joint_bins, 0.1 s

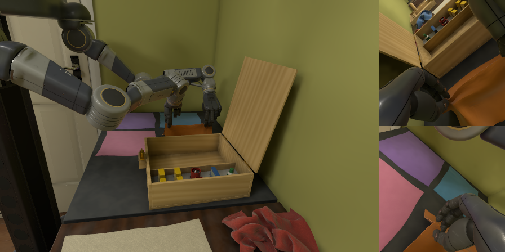R joints -17 63 -63 49 80 -65 -52, 438 222 83, 0 0 -100, -26 97 0, 5, tips 17 35 123, 23 64 124, 6 46 125, -10 43 56, -22 41 51. L joints 19 57 -2 39 40 -96 -89, 607 266 82, 0 -1 -100, -26 97 -1, 0, tips 16 -44 122, 24 -55 125, 5 -54 124, -10 -43 56, -22 -42 51. Torso joints 563. Base. Camera 579 -656 469, -5 91 -40, 100 8 5

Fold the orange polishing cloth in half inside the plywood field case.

129 130 129 131 128 125 131 0 128 128 128 128 128 128 128 128 128 128 128 128 128 128 128 128 130 128 131 128 124 131 0 128 128 128 128 128 128 128 128 128 128 128 128 128 128 128 128 128 128 128
